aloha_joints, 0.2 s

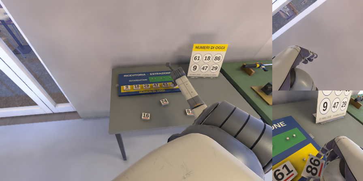R joints -2 36 26 85 1 -75 81, 416 -683 75, 26 -3 -97, -13 -99 0, 29, tips 15 16 124, 15 75 125, 6 45 63, -10 43 56, -22 42 51. L joints 42 24 -17 129 -139 55 -73, 528 48 594, 21 -97 11, -98 -22 -4, 96, tips 15 12 123, 21 -106 124, 4 -106 125, -13 -107 122, -28 -104 102. Torso joints 920. Base. Head -40 48. Camera 111 -50 712, 52 -43 -74, -64 -77 0
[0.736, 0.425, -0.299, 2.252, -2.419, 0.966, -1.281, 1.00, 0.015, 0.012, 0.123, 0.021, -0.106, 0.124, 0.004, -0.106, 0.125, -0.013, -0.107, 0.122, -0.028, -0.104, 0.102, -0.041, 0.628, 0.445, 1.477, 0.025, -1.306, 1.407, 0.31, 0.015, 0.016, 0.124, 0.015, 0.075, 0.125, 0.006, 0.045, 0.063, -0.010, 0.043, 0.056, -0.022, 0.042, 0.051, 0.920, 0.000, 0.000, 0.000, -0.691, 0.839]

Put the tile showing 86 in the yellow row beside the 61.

[0.736, 0.425, -0.299, 2.252, -2.419, 0.965, -1.281, 1.00, 0.015, 0.012, 0.123, 0.021, -0.106, 0.124, 0.004, -0.106, 0.125, -0.013, -0.107, 0.122, -0.028, -0.104, 0.102, 0.076, 0.617, 0.419, 1.375, -0.081, -1.381, 1.520, 0.15, 0.015, 0.030, 0.122, 0.016, 0.060, 0.122, 0.006, 0.045, 0.062, -0.011, 0.042, 0.057, -0.021, 0.042, 0.051, 0.920, 0.000, 0.000, 0.000, -0.691, 0.838]
